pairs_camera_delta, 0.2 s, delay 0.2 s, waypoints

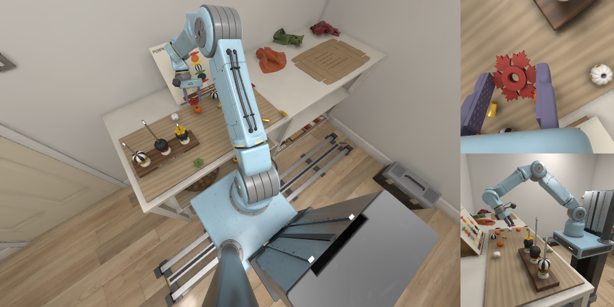R -196 -251 722, 9 86 50, -99 15 -8, 47. Camera 702, 0 -46 -89

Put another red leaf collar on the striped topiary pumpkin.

position x=-83 y=+37 z=-42 rotation rx=-0.5 ry=-0.3 rz=-0.6 grip=-9
